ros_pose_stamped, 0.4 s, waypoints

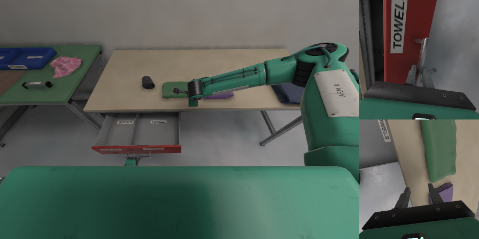R 621 -70 870, 49 0 -87, 87 0 49, 49. L 327 260 665, 76 -1 -65, -65 -1 -76, 17. Base. Head 0 57. Camera 125 1 1427, 54 0 -84, 0 -100 0
right_pose: {position: {x: 0.6212, y: -0.0702, z: 0.8700}, orientation: {x: 0.682, y: 0.686, z: 0.181, w: 0.179}}
right_gripper: {position: 0.0492}
left_pose: {position: {x: 0.3266, y: 0.2604, z: 0.6646}, orientation: {x: -0.645, y: 0.638, z: -0.301, w: 0.294}}
left_gripper: {position: 0.0166}
base: {forward: 0.0000, left: 0.0000, turn_left: 0.000}
head: {pan: 0.001, tilt: 1.000}

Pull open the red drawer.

right_pose: {position: {x: 0.6211, y: -0.0700, z: 0.8702}, orientation: {x: 0.682, y: 0.686, z: 0.181, w: 0.180}}
left_pose: {position: {x: 0.3151, y: 0.2617, z: 0.6648}, orientation: {x: -0.648, y: 0.636, z: -0.300, w: 0.293}}
left_gripper: {position: 0.0087}
head: {pan: 0.003, tilt: 0.999}
